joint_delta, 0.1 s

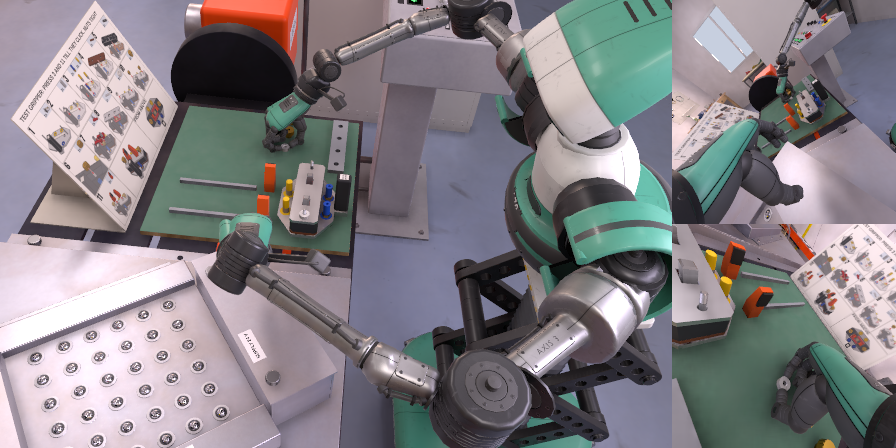R joints 111 73 -121 93 101 -33 -15, 556 -360 7, 0 0 -100, 89 46 0, 7, tips 18 30 106, 18 61 107, 7 44 73, -10 40 65, -21 39 59. L joints 100 47 -84 81 130 -67 -61, 560 117 178, 1 -21 -98, -4 98 -21, 67, tips 15 -6 125, 24 -88 126, 6 -88 125, -10 -40 66, -21 -39 59. Torso joints 201. Base. Camera 480 752 951, -4 -68 -73, -100 -2 7

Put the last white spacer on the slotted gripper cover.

R499500499499500500499493t500504499i501496499m500500497r500500497l501500497 L500500500500500500500501t500500500i500500500m500500500r500500500l500500499 B500500500
